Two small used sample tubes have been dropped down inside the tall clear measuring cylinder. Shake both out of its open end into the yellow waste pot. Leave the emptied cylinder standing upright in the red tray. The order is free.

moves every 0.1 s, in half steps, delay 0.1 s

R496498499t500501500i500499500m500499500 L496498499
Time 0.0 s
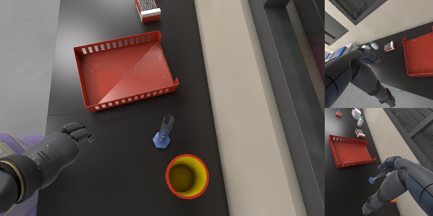C569 R460611267499600499566501575082t517489604i526592607m507592607e436610189 L408603368500600500434500425083t517511604i526408607m507408607e325584379

R501502504503502499500t500504501i500495500m500495500
R508510513509506499500
R520524523515512499500t500504501i500495500m500495500
R530536532523518499500t500507501i500498500m500499500
R535542534528520498500t500512502i500495501m500498501
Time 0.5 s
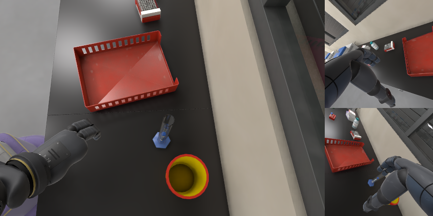C569 R465617272500599510572493569076t517495606i526586607m507586607e436616190 L408604368500600500434500425083t517511604i526408607m507408607e325584379

R534542532530522499500t500501500i500499500m500499500
R529538526530524499500t500497500
R525534520530522499500
R522532515530522497500
R522530511528522496500
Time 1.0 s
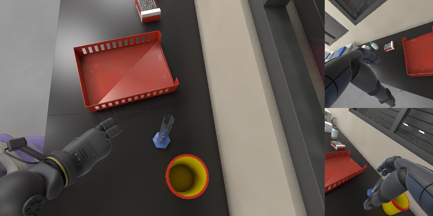C569 R474628279507593536585476547074t517495606i526585607m507585607e433634192 L408604368500600500434500425083t517511604i526408607m507408607e325584379

R518526508528522498500
R515524505530522499500
R514522502530524499500
R513522498528524498500
R511520497528522498500
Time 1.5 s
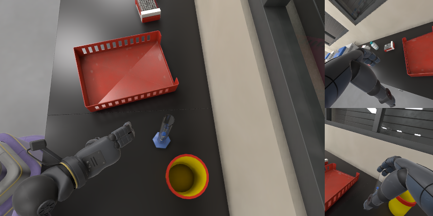C569 R479635281518580557592465520074t517495606i526585607m507585607e424652195 L408604368500600500434500425083t517511604i526408607m507408607e325584379

R510518495530522497500
R509516492530522497500e455556523
R509516492528522498500
R509514492528522498500
R509514492530524499500
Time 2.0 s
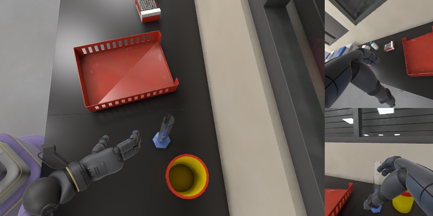C569 R483640280533562571592462491074t517495606i526585607m507585607e411668202 L408604368500600500434500425083t517511604i526408607m507408607e325584379

R509514492530524499500
R509512492530522499500
R511512493528522496500
R513512493528522496500
R514512496530522499500
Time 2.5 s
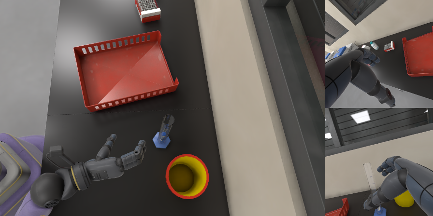C569 R487644278549541576586467462074t517495606i526585607m507585607e397680217 L408604368500600500434500425083t517511604i526408607m507408607e325584378

R514512496530524499500e461524571
R515514499530524499500e467516563
R518516502528522498500e474512563
R522516505528522498500e478508571
R522516509530524499500e482504578
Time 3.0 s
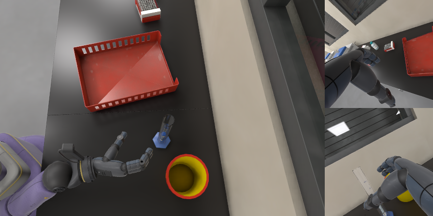C569 R492648278566520572575480437074t517495606i526585607m507585607e388684235 L408604368500600500434500425083t517511604i526408607m507408607e325584378

R525516512530524499500e484498583
R527516515528522498500e489492589
R526516517524520497500e495488582
R524514518521516498500e500486567
R517508514515512499500e504486547
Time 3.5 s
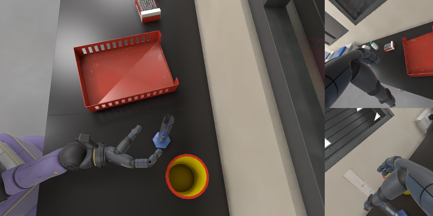C569 R501653283579502561561497421074t517495606i526585607m507585607e386683255 L408604368500600500434500425083t517511604i526408607m507408607e325584378

R510504507508508501500e505490531
R504502501504504501500e503494516
R500498500e502498507
R498498499e503498503
Re501500503
hold
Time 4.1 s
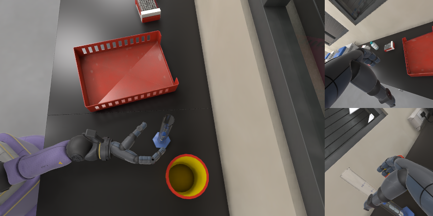C569 R502654284581500558558500419074t517495606i526585607m507585607e386681259 L408604368500600500434500425083t517511604i526408607m507408607e325584379

hold
R500496500t500499500i500499500m500499500
R510500507t500510500i500490500m500490500e515496499
R524504516503500499500t500506501i500495500m500497500e530494497
R542504528t500501499i500497500m500497500e549490499 L498498499
R551504537t500499499i500496500m500496500e563484501
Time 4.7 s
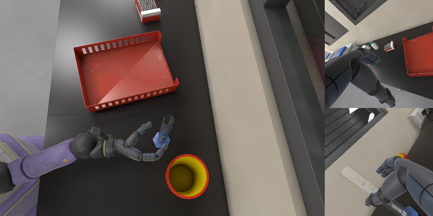C569 R507655288581499559559500419063t517501607i526580607m507580607e392680259 L408604368500600500434500425083t517511604i526408607m507408607e325584378

R552500540t500500499e568478498
R547496536t500503500e564476495
R540496527t500504500e551478504
R531496520t500504500
R518496516t500508500i500493499m500496499
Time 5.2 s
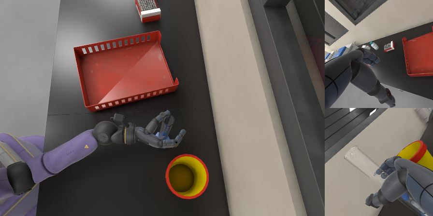C569 R520656296581499558558500419056t517504606i526576607m507576607e406675259 L408604368500600500434500425083t517511604i526408607m507408607e325584378

R510494509t501518499i500486498m500492499
R503496503t500500499i500501500m500501500
Rt500495500
hold
hold
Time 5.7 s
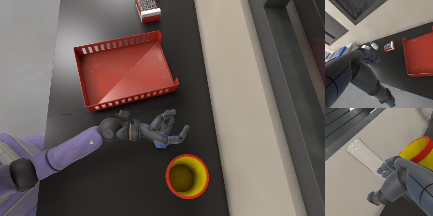C569 R522656298581499558558500419052t517507606i526575607m507575607e408674261 L408603368500600500434500425083t517511604i526408607m507408607e325584378

hold
hold
R494494498
hold
R494494498
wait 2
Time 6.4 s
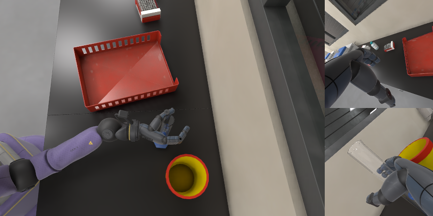C569 R521655298581499559559500419054t517505606i526575607m507575607e408674260 L408603368500600500434500425083t517511604i526408607m507408607e325584378

Ri500497500m500497500
R498496499i500488500m500488500
Ri500490501m500490501
Ri500484497m500484497
Ri500484496m500484496
Ri500484495m500484495
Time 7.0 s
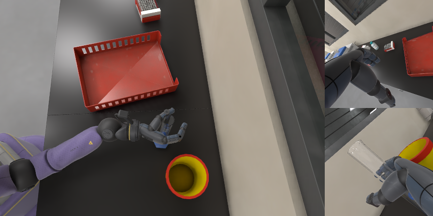C569 R521655298581499559559500419037t517505606i526557605m507557605e408674261 L408604368500600500434500425083t517511604i526408607m507408607e325584378

Ri500485494m500485494
Ri500486492m500486492
Ri500487491m500487491
Ri500488491m500488491
Ri500489490m500489490
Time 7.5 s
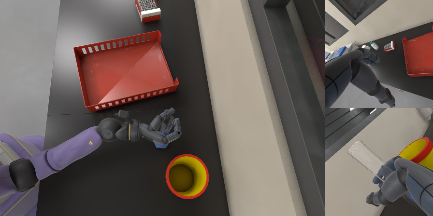C569 R521655298581499559559500419015t517505606i526536594m507536594e408674261 L408603368500600500434500425083t517511604i526408607m507408607e325584378

Ri500490489m500490489
Ri500493492m500493492
Ri500494491m500494491
Ri500494491m500494491
Ri500495491m500495491
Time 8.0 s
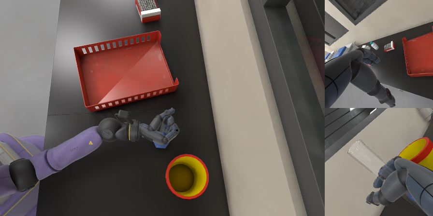C569 R521655298581499559559500419002t517505606i526523579m507523579e408674261 L408603368500600500434500425083t517511604i526408607m507408607e325584378

Ri500497493m500496491
Ri500499495m500498493
Ri500500495m500499493
Ri500500496m500498493
Ri500501496m500498491
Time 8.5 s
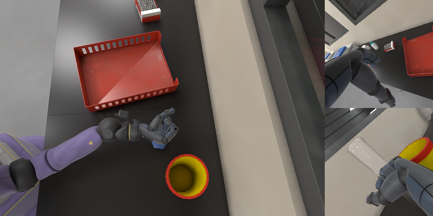C569 R521655298581499559559500419000t517505606i526520569m507520569e408674261 L408604368500600500434500425083t517511604i526408607m507408607e325584378

Ri500501497m500498491
Ri500502498m500498491
Ri500503499m500498491
Ri500504501m500498491
hold
hold
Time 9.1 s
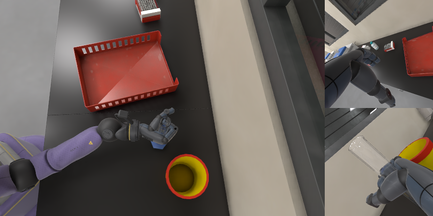C569 R521655298581499559559500419001t517505606i526521565m507521565e408674261 L408603368500600500434500425083t517511604i526408607m507408607e325584378

R496486499503500503500
R497474497509500505500
R499464497518500510500e514490502
R498464499526500517500e523490495
R498466499529498520500e525488493
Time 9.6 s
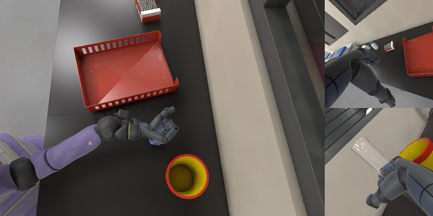C569 R521650297581499558558511419002t517504606i526521565m507521565e410673260 L408603368500600500434500425083t517511604i526408607m507408607e325584378

R499474497529498520500e523488493
R499478497530498518500e523488493
R499484497529498520500i500501502m500499499e523490493
R499490497529498520500i500501503m500498499e516490503
R500492494531498520500i500502505e509488511
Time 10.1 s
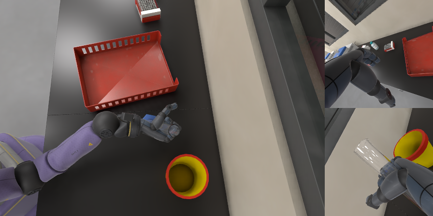C569 R522645297581497558553546429002t517503606i526521566m507521566e415670259 L408604368500600500434500425083t517511604i526408607m507408607e325584379

R500496494531498520500m500497497e505490516
R500500494529500520500i500503503m500497494
R500504494529500520500m500497493
R500506494532498518500
R501508492532498518500
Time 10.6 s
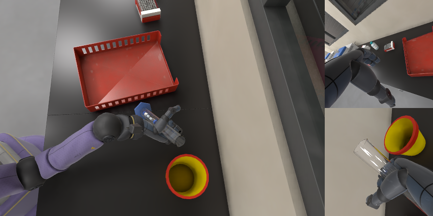C569 R523647295581494558543573447002t517503606i526521566m507521566e416668263 L408604368500600500434500425083t517511604i526408607m507408607e325584378

R501510492529500520500
R499512491529500520500e505492506
R499514491531498520500e504494501
R499512489531498520500e505494504
R499512491529498520500
